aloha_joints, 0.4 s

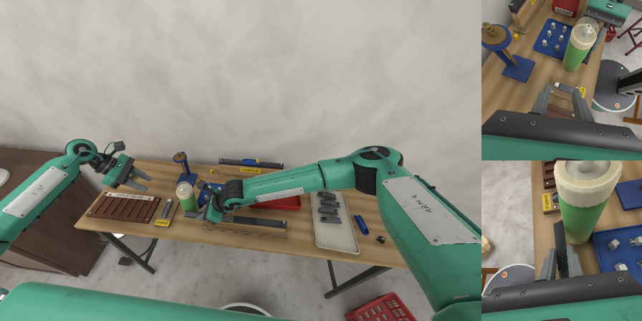R joints 80 7 -112 98 -112 29 10, 454 199 67, 0 65 -76, 100 0 0, 19. L joints 8 63 -3 104 -79 84 -64, 501 404 166, 11 -63 -77, -98 -18 0, 38. Torso joints 684. Base. Camera 137 12 679, 71 8 -70, 11 -99 0
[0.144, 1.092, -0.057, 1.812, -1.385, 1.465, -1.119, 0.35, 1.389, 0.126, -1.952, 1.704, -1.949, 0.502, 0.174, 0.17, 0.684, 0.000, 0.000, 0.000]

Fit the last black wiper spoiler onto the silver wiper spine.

[0.144, 1.093, -0.055, 1.815, -1.384, 1.465, -1.116, 0.35, 1.413, 0.236, -1.981, 1.800, -1.958, 0.477, 0.161, 0.00, 0.683, 0.000, 0.000, 0.000]
